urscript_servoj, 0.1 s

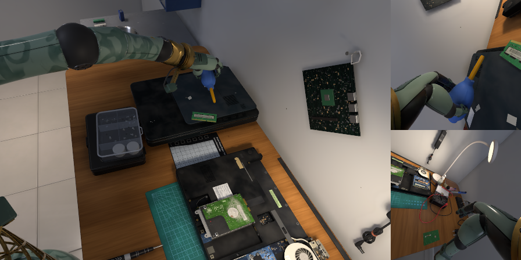R joints 130 -5 56 87 95 56 -91, 446 45 204, 0 0 -100, 100 0 0, 81, tips 13 -10 103, 18 89 104, 3 90 105. L joints 101 43 -49 53 -52 21 57, 351 673 107, -6 51 -86, -83 -50 -23, 24, tips 12 -18 105, 18 -55 106, 4 -55 106. Torso joints 636. Camera 563 80 590, -25 61 -76, 91 42 4
servoj([2.2650, -0.0795, 0.9770, 1.5130, 1.6644, 0.9754, -1.5904]) # right
rq_move(0) # right
set_thumb([0.013, -0.010, 0.103]) # right
set_index([0.018, 0.089, 0.104]) # right
set_middle([0.003, 0.090, 0.105]) # right
servoj([1.7663, 0.7494, -0.8624, 0.9305, -0.9132, 0.3629, 0.9863]) # left
rq_move(178) # left
set_thumb([0.012, -0.018, 0.105]) # left
set_index([0.018, -0.055, 0.106]) # left
set_middle([0.004, -0.055, 0.106]) # left
set_torso([0.636])

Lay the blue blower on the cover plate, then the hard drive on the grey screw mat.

servoj([2.2650, -0.0779, 0.9762, 1.5146, 1.6638, 0.9750, -1.5906]) # right
servoj([1.6327, 0.8465, -0.7639, 0.7696, -0.9586, 0.3453, 1.0322]) # left
rq_move(226) # left
set_thumb([0.012, -0.025, 0.104]) # left
set_index([0.018, -0.051, 0.105]) # left
set_middle([0.004, -0.052, 0.105]) # left
